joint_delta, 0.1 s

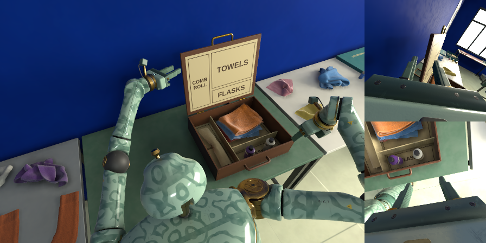R joints 79 137 -45 111 -93 109 -48, 267 -563 234, 25 0 -97, -1 -100 0, 64. L joints 109 -13 -37 40 103 -52 -14, 709 -193 384, 34 -94 -5, -93 -34 16, 38. Torso joints 157. Base. Camera -30 48 924, 62 -22 -75, -38 -92 -5

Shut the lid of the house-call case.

L527462520419514503453500 B500500500
